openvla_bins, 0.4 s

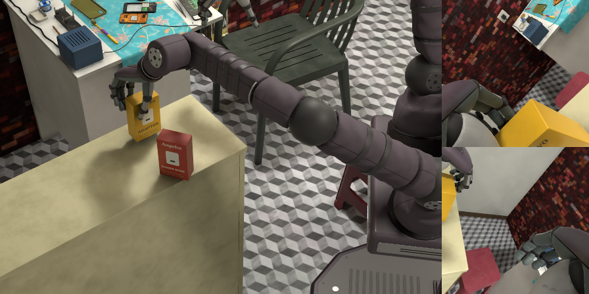R 25 -323 1905, 1 71 70, -99 -10 12, 114, tips 15 -24 137, 21 109 141, 4 109 141, -13 110 136, -28 111 118. L -215 -95 1834, -20 80 57, 59 56 -58, 34, tips 15 -15 140, 21 -64 141, 4 -64 141, -12 -58 136, -27 -60 121. Camera 1319, -1 -71 -70

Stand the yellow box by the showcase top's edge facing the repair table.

128 128 128 128 128 128 255 128 128 128 128 128 128 128 128 128 128 128 128 128 128 128 113 140 123 131 130 128 44 128 128 128 128 128 128 128 128 128 128 128 128 128 128 128
